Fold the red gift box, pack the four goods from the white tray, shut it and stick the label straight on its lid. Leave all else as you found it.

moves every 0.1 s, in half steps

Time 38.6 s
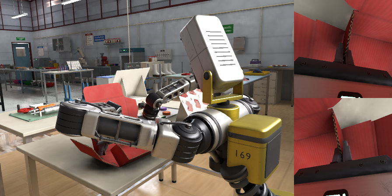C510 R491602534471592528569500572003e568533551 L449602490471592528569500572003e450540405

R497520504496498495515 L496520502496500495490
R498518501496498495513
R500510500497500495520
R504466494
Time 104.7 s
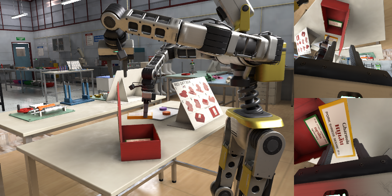C510 R496579551490599500500500600057e532496614 L474517462495582557400500492037e546491424

R498504388500482500500
R496506393500488500500
R496506416500492500500
R497504446
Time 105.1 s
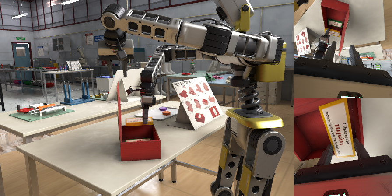C510 R495580531490600500492499600057e524499595 L474517462495582557400500492037e546491424

R497500475
R498500492
hold
hold
R498518501
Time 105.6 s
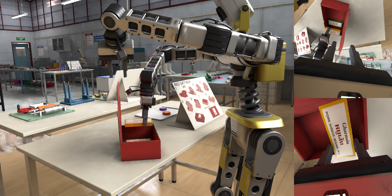C510 R494580529490599499492500600057e524500592 L474517462495582557400500492037e546491424

R496540502
R496558502
R496564500
R496564500
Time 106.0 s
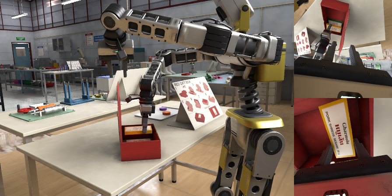C510 R493591529490600499492500600057e524507590 L474517462495582557400500492037e546491424

R498554501
R500538500
R500524500498500501514
R498510501498500501511
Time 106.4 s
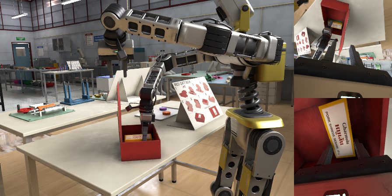C510 R493600529490599499492500600061e524512588 L474517462495582557400500492037e546491424

hold
hold
hold
hold
R502496499
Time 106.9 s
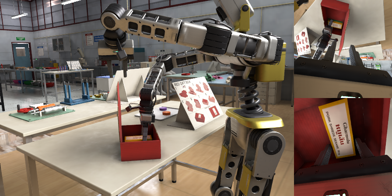C510 R493601529490599498492501600068e524512588 L474517462495582557400500492037e546491424

R503470501
R501438502
R504412505
R511402515
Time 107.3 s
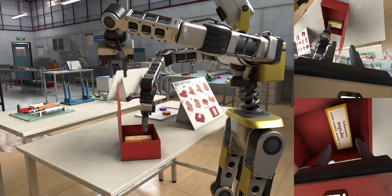C510 R494586529489599498492501600068e524505592 L474517462495582557400500492037e546491424

R514424553
R514458591
R510484610502504499500
R507496614502510499500e542482591
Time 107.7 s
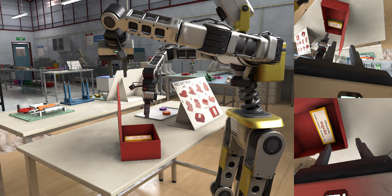C510 R497577549489599499494500600068e529498609 L474517462495582557400500492037e546491424

R505500615499518498500
R503500616499530498504
R499500615499540498500
R498502614498548496500
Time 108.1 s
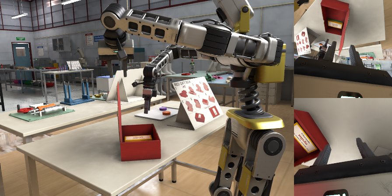C510 R498577575490600500519502598072e541497627 L474517462495582557400500492037e546491424

R496502614498556496500
R497500616498560496504e553498548
R503500616496560497500
R509500613496558497500
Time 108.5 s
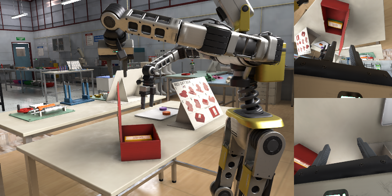C510 R498577600493600501560503580076e555497639 L474517462495582557400500492037e546491424

R518502613498556496500
R524500612499554498503
R533500608499552498500
R541500607498550496500
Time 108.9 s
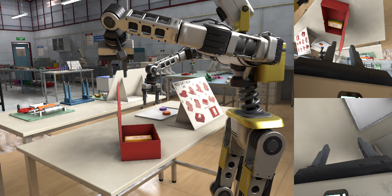C510 R505577624496600502587503549079e569499647 L474517462495582557400500492037e546491424

R547500604498546496500
R550500602499542498503
R554502601499540498500
R556506600499540498500
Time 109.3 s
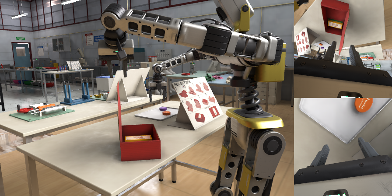C510 R517578647498600501598502518082e585501651 L474517462495582557400500492037e546491424

R557512597499540498500
R555522594499538498500
R551540586499534498500
R544556574499530498503
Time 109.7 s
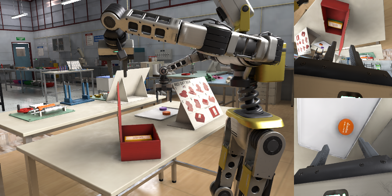C510 R529584666499600500600501490082e594502652 L474517462495582557400500492037e546491424

R527556547499520498500
R511546519500508500500
R503526505
hold
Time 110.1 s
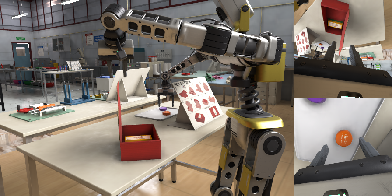C510 R531593671500600500599500484085e591502652 L474517462495582557400500492037e546491424

hold
hold
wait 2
R501518497500500500496
R503536496500500500494
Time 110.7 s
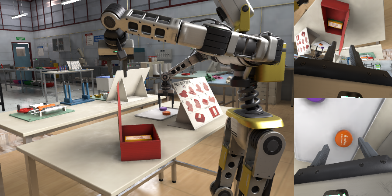C510 R532595670500600500599500484079e591502652 L474517462495582557400500492037e546491424

R503550496
R502554499
R502544499
R500528500
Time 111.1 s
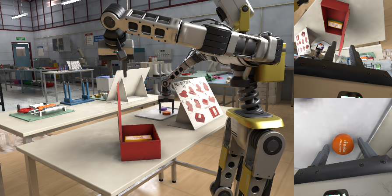C510 R532605670500600500599500484079e584503651 L474517462495582557400500492037e546491424

R500514500500500500500
hold
hold
R500498500500500500470
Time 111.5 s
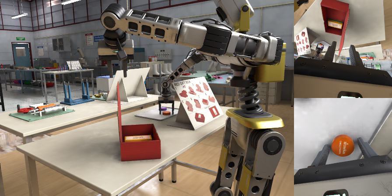C510 R532606670500600500599500484079e582504650 L474517462495582557400500492037e546491424

hold
hold
hold
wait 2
R500480500500500500490
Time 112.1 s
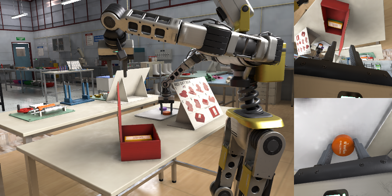C510 R532606670500600500599500484056e583504650 L474517462495582557400500492037e546491424

R500454500
R499422498
R497400495499498498500
R484402470499490498500
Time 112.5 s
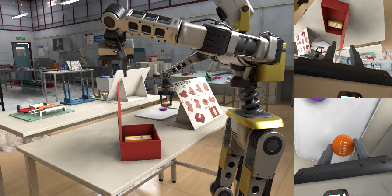C510 R531588669500600500599500486056e593501652 L474517462495582557400500492037e546491424

R466418441500480500500
R450446417500470500500
R443472403499466498500
R440488396499464498500
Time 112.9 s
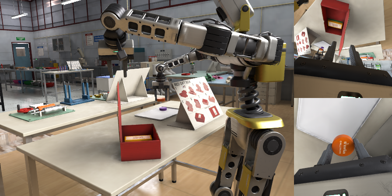C510 R520577650500600500600499508056e590501652 L474517462495582557400500492037e546491424

R442496395500462500500
R445500393500462500500
R451500390498460501500
R455500389498458501500e431496479
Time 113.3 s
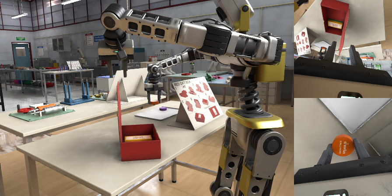C510 R508577627500600500593500538056e575501649 L474517462495582557400500492037e546491424

R461500388500456500500
R466498386500456500500
R472500383498454501500
R476500383498452501500
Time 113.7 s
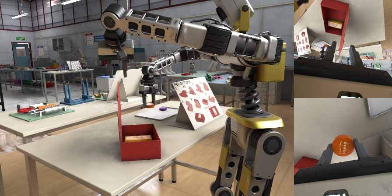C510 R500577601500600500574500567056e559501642 L474517462495582557400500492037e546491424

R482500382500452500500e427498448
R486498381500452500500
R489498382498452501500
R491500383500452500500
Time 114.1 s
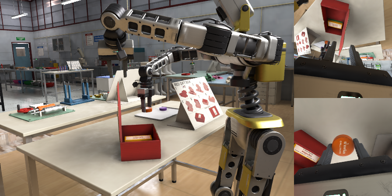C510 R497577575500600500544500590056e544502630 L474517462495582557400500492037e546491424

R492500380500454500500
R492502380498458501500
R491502381498462501500e450504413
R489502382500466500500e453502405
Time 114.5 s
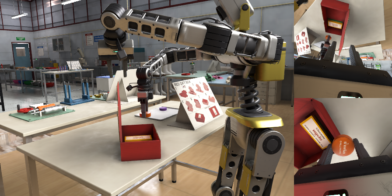C510 R495577549500600500514500599056e531503611 L474517462495582557400500492037e546490423

R491502381500470500500e461508399
R491504383500474500500e471514396
R489502382498480501500e479508395
R490508383499484503500
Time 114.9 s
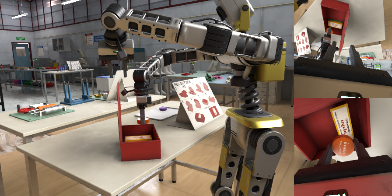C510 R492579523501600500496500600056e523505588 L474518462495582557400500492037e546491424

R488506389499488503500
R491504414
R495504443500498500500
R496502473
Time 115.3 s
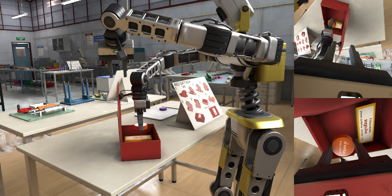C510 R490580506501600501491499600056e523508568 L474517462495582557400500492037e546491424

hold
hold
hold
hold
hold
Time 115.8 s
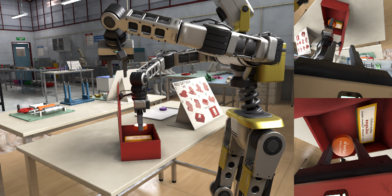C510 R490580506500600500491500600056e523508567 L474517462495582557400500492037e546491424

R498524501
R496550500
R496574500498500501500
R497584499
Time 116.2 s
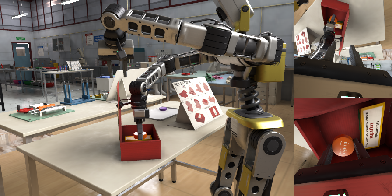C510 R489592506500600500492500600056e525514565 L474517462495582557400500492037e546491424

R498582501
R497568499
R498548501
R500530500500500500515
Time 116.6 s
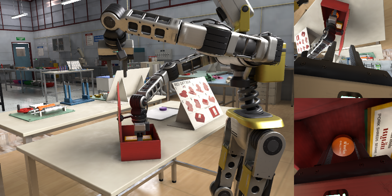C510 R489605506500600500492500600057e528523560 L474517462495582557400500492037e546491424

R500512500500500500512
hold
R500500500
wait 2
R500494500
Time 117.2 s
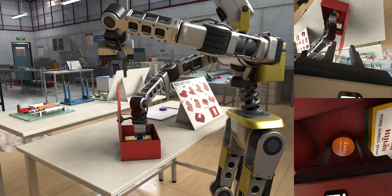C510 R489606506500600500492500600068e529524559 L474517462495582557400500492037e546491424

R500468500
R500436500
R504408500
R508394507
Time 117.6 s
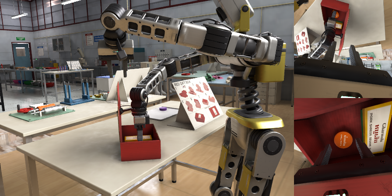C510 R489594506500600500492500600068e525516564 L474517462495582557400500492037e546491424

R512404539
R514428573
R512460601500502500500
R510486615500504500500
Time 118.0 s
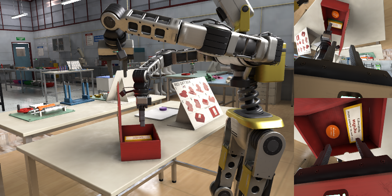C510 R492578520499600500492500600068e523506583 L474517462495582557400500492037e546491424

R508498620502510499500
R508502620503518501500
R506502621504522503500
R504502622505524502500e539486592
